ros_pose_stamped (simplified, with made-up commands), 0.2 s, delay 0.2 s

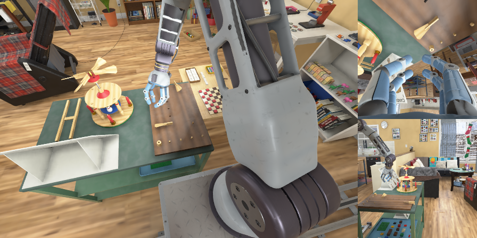R 688 186 198, -38 34 -86, -67 -74 0, 20, tips 18 -18 146, 18 18 147, -18 18 146, -18 -18 146. Base. Camera 230 174 703, 55 -13 -82, -22 -98 0
pose: {position: {x: 0.6882, y: 0.1856, z: 0.1977}, orientation: {x: -0.900, y: 0.346, z: 0.248, w: 0.095}}
gripper: {position: 0.0196}
thumb: {thumb_x: 0.0184, thumb_y: -0.0180, thumb_z: 0.1463}
index: {index_x: 0.0184, index_y: 0.0177, index_z: 0.1466}
middle: {middle_x: -0.0184, middle_y: 0.0182, middle_z: 0.1464}
ring: {ring_x: -0.0184, ring_y: -0.0180, ring_z: 0.1462}
base: {forward: 0.0000, left: 0.0000, turn_left: 0.000}

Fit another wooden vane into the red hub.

pose: {position: {x: 0.6703, y: 0.1633, z: 0.1139}, orientation: {x: -0.747, y: 0.612, z: 0.200, w: 0.167}}
gripper: {position: 0.0195}
index: {index_x: 0.0184, index_y: 0.0173, index_z: 0.1466}
middle: {middle_x: -0.0184, middle_y: 0.0182, middle_z: 0.1463}
base: {forward: 0.0000, left: 0.0002, turn_left: 0.000}
